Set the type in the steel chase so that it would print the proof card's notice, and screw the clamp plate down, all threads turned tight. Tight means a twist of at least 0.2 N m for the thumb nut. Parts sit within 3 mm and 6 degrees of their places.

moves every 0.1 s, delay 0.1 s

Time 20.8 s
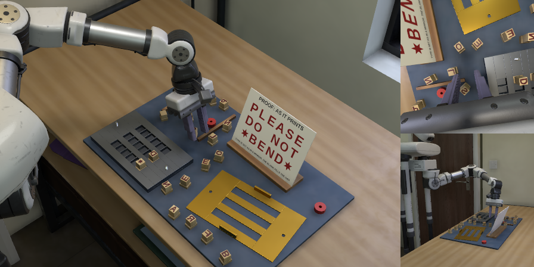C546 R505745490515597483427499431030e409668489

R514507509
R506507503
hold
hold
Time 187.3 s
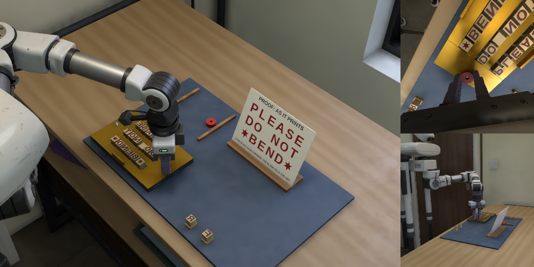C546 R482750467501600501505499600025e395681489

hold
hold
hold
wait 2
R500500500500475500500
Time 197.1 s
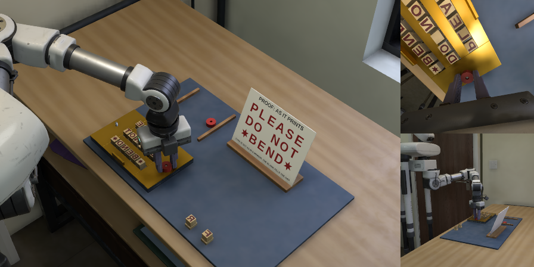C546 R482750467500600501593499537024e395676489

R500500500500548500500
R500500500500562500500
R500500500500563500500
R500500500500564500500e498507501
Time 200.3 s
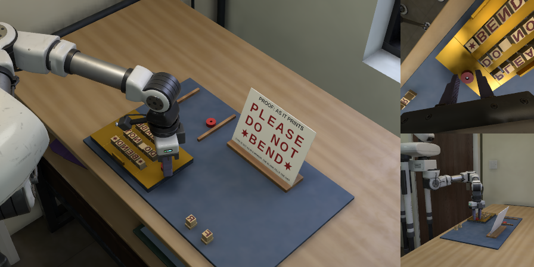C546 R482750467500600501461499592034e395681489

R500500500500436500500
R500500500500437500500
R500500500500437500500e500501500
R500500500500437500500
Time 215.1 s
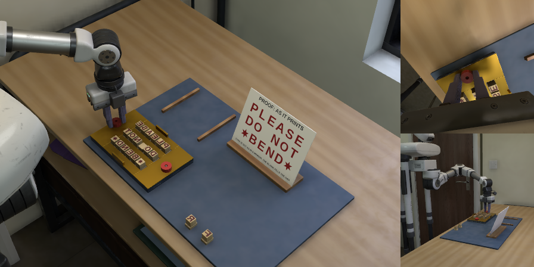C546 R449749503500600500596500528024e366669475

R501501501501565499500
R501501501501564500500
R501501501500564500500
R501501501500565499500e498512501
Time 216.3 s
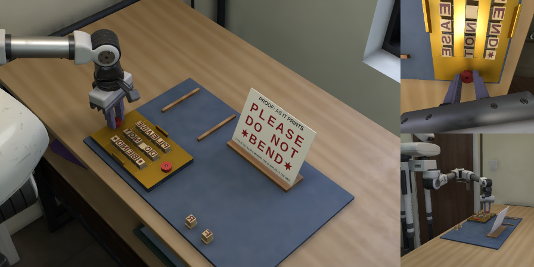C546 R449749504500600501439501421024e364676475

R501501500500565500500
R501501499500564499500
R501501499500564500500
R500501499500565500500
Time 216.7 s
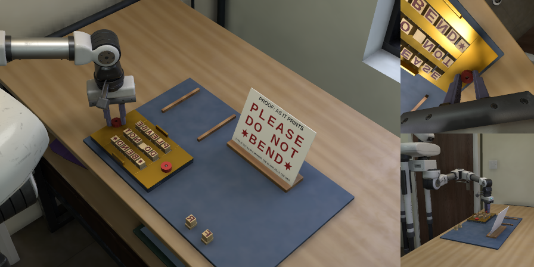C546 R449750504500600501400500496024e364678475

R500501499500565500500
R500501499500564500500e499507500
R500501499499560500510
R500501500499540500500
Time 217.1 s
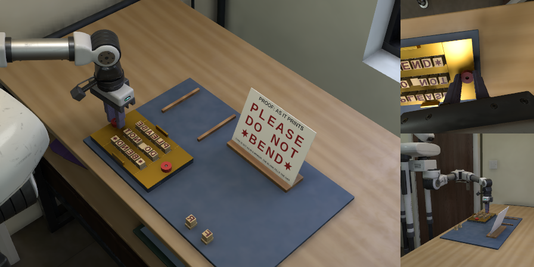C546 R449750504500600501433499574024e363679475

R500501500500518500500
hold
hold
hold
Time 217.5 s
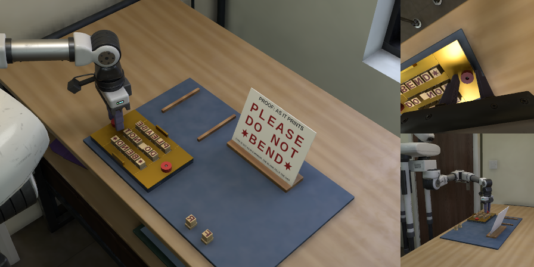C546 R449750504500600501453499589034e363680475

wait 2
R500499500500476500500
R500499500500452500500
R500499500500438500500
R501500500499437500500
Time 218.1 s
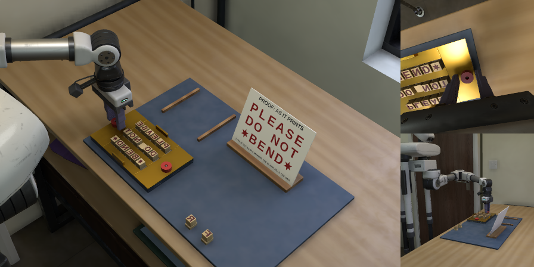C546 R449750504500600501422499563034e363679475

R500500500499437500500e500499500
R500500500500437500500
R500500500500437500500
R500500500500437500500
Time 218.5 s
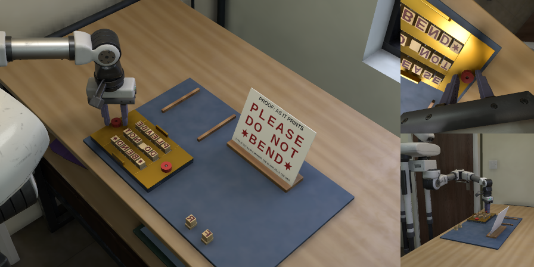C546 R449749504500600501402500481034e364678475

R500500500500437500500
R500500500500437500500
R500500500500437500500e500498500
R500500500500437500500
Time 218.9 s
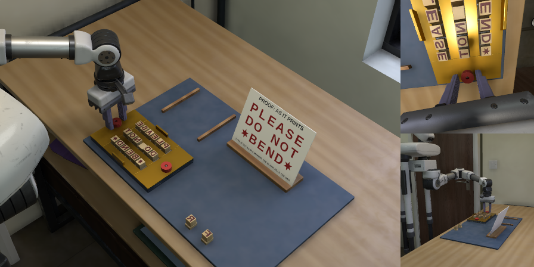C546 R449750504500600501441501419034e364676475

R500500500500437500500
R500500499500438500500
R500500500500438500500
R500500500500437500500
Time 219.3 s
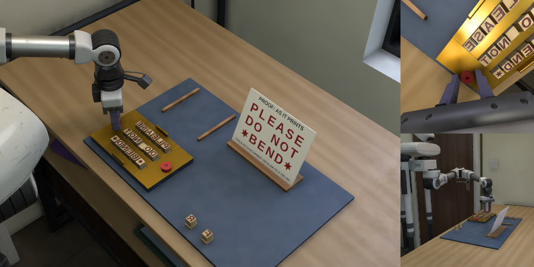C546 R449749503500600501533501406034e365674475

R500500500500437500500
R500500500500437500500
R500500500500437500500
R500500500500437500500
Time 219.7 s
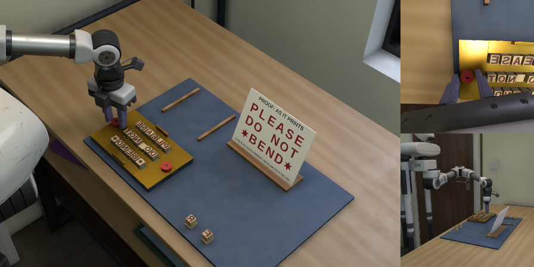C546 R449750503500600501589501454034e365671475

R500500500500437500500e500495499
R500500500500437500500
R500500500500437500500
R500500500500441500466
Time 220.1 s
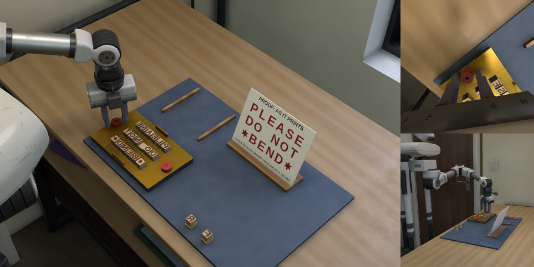C546 R449750504500600501588500548034e366668475

R500500500500461500500
R500500500
R500500500500497500500
hold
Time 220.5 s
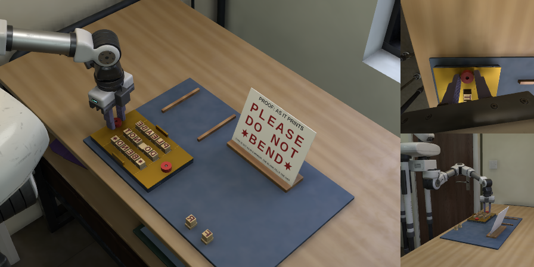C546 R449750503500600501558499582025e367666474

hold
hold
hold
R500500500500524500500
R500500500500548500500
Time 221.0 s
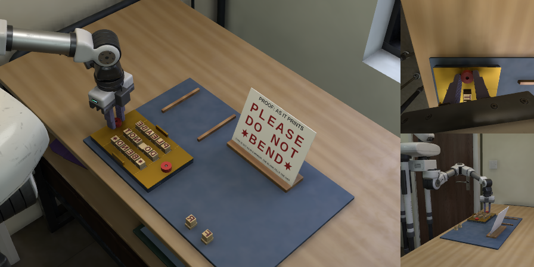C546 R449750503500600501559499581025e367666474

R500500500500562500500
R500500500500563500500
R500500500500564500500
R500500500500564500500
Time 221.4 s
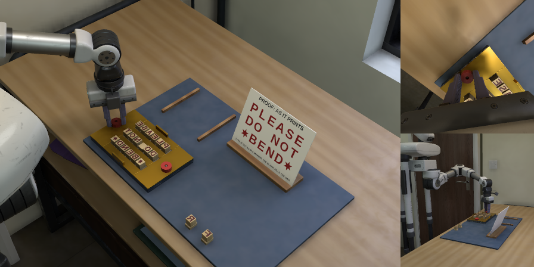C546 R449750503500600501600500500025e366670475

R500500500500563500500e498511501
R500500500500563500500
R500500500500563500500
R500500500500563500500
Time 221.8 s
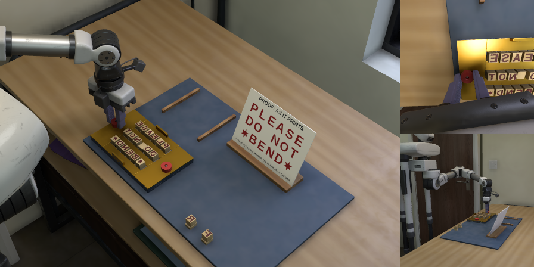C546 R449750503500600501573501431025e365673475

R500500500500563500500
R500500500500564500500
R500500500500564500500
R500500500500563500500
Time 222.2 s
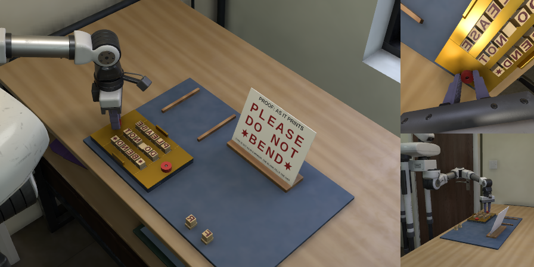C546 R449750504500600501484501401025e364675475

R500500500500563500500
R501500500500563500500
R501500500500563500500
R501500500500563500500
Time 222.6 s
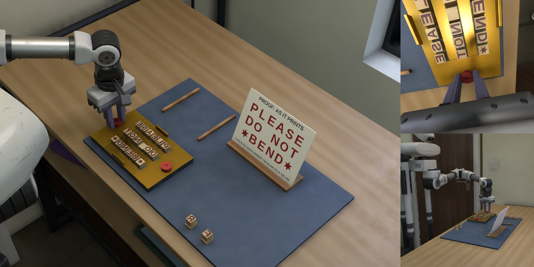C546 R449750504500600501415500448025e364677475

R500500500500564499500
R500500500500564500500
R500501500500563500500e498508500
R500501500500563500500
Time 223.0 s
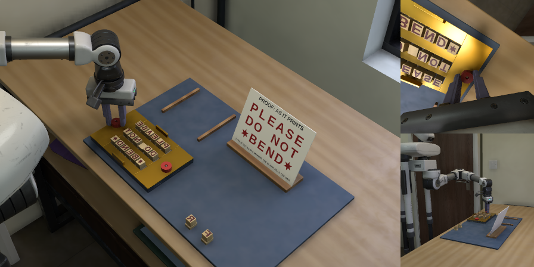C546 R449750504500600501402500522025e364678475

R500501500500563500500
R500501500500560500510
R500501500500539500500
R500500500500517500500
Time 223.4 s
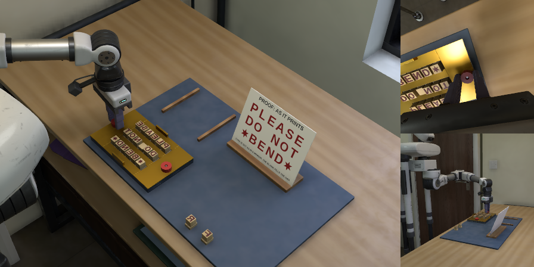C546 R449750504500600501450499587025e363680475

hold
hold
hold
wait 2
R500500500500476500500
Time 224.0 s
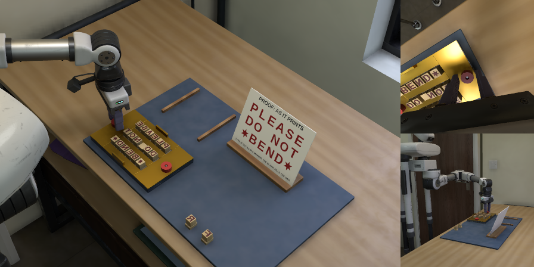C546 R449750504500600501456499590035e363680475

R500500500500452500500
R500500500500438500500
R501500500500437500500
R501500500500437500500e499501500
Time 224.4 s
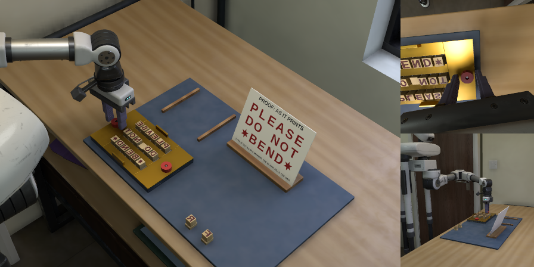C546 R449750504500600501411499547035e364679475

R500501500500437500500
R500501500500436500500
R500500500500436500500
R500499500500437500500
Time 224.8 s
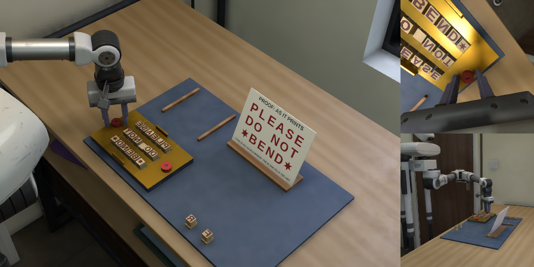C546 R449750504500600501407500462035e364678475

R499500500500437500500
R500500500500437500500
R500500500500437500500
R500500500500437500500
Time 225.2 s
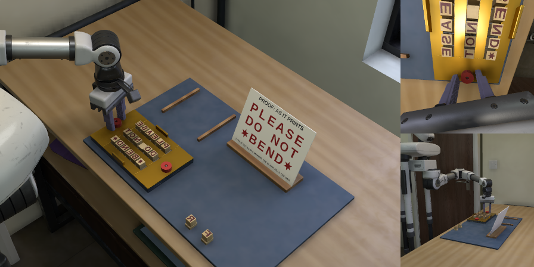C546 R449750504500600501459501409035e364677475

R500500500500437500500
R500500500500437500500
R500500500500437500500
R500500500500436500500
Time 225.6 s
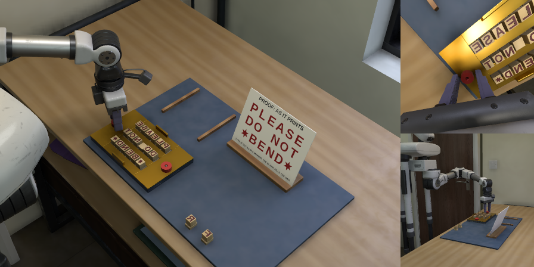C546 R449750504500600501542501409035e365674475

R500500500500436500500e500495499
R500500500500437500500
R500500500500437500500
R501500500500437500500
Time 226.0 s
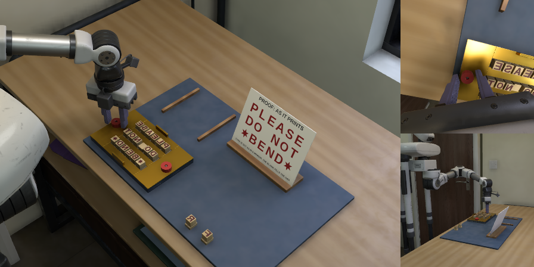C546 R449750504500600501599500485035e365671475

R500500500500437500500
R500500500500437500500e501493499
R500500500500441500465
R500500500500461500500
